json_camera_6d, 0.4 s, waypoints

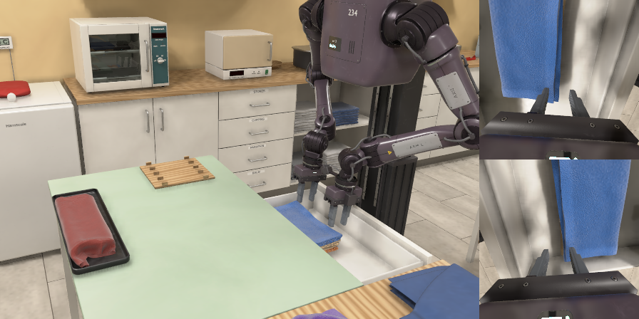R 233 136 1627, -12 94 33, -89 5 -46, 40. L 313 199 1476, -12 94 33, 89 -5 46, 40. Base. Camera 1482, 2 -93 -38
{"right": {"position": [0.233, 0.136, 1.627], "rotation": [0.444, 0.348, -0.825, -0.888, 0.049, -0.457], "gripper": 0.040}, "left": {"position": [0.313, 0.199, 1.476], "rotation": [-0.449, -0.343, 0.825, 0.886, -0.050, 0.462], "gripper": 0.040}, "base": [0.000, 0.000, 0.000]}

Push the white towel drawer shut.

{"right": {"position": [0.231, 0.079, 1.602], "rotation": [0.445, 0.345, -0.827, -0.890, 0.066, -0.451], "gripper": 0.040}, "left": {"position": [0.311, 0.143, 1.452], "rotation": [-0.449, -0.348, 0.823, 0.887, -0.065, 0.456], "gripper": 0.040}, "base": [0.000, 0.000, 0.000]}
